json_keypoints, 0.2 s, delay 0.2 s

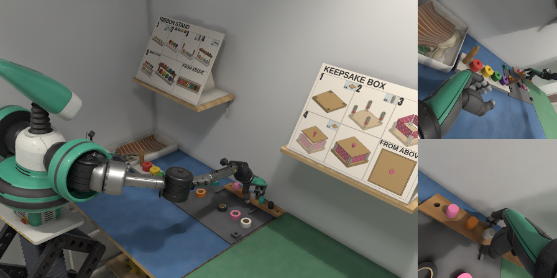R 690 -426 53, 1 -3 -100, 99 -17 1, 46, tips 15 16 124, 24 77 125, 6 77 125, -10 43 56, -22 42 50. L 460 106 90, -6 -97 -24, -96 -1 26, 22, tips 15 -28 124, 21 -66 126, 4 -66 125, -13 -66 122, -27 -68 109. Base. Camera -641 -1279 1165, 68 56 -47, 64 -77 1
{"right": {"points": [689.5, -423.4, 172.7, 657.5, -420.8, 52.4, 722.9, -432.1, 53.1], "thumb": [15.1, 15.9, 124.2], "index": [23.8, 77.1, 125.3], "middle": [6.0, 77.3, 124.9], "ring": [-10.1, 42.6, 55.8], "little": [-22.1, 41.8, 50.5]}, "left": {"points": [467.4, 222.2, 119.0, 439.9, 105.9, 95.4, 480.5, 106.2, 84.3], "thumb": [15.0, -28.4, 123.9], "index": [21.0, -65.5, 125.8], "middle": [4.0, -65.6, 125.0], "ring": [-12.7, -66.0, 121.7], "little": [-27.3, -67.9, 109.2]}, "base": [0.0, 0.0, 0.000]}

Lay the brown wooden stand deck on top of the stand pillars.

{"right": {"points": [666.1, -420.2, 210.6, 641.6, -415.7, 90.4, 692.7, -424.4, 90.8], "thumb": [16.9, 40.8, 118.4], "index": [22.6, 63.3, 123.0], "middle": [5.5, 64.5, 121.7], "ring": [-10.6, 42.1, 56.4], "little": [-21.7, 41.8, 50.4]}, "left": {"points": [467.1, 222.3, 119.1, 439.6, 106.0, 95.6, 480.4, 106.2, 84.4], "index": [21.2, -65.3, 125.2], "middle": [3.9, -66.4, 125.4], "little": [-27.2, -68.1, 109.3]}}
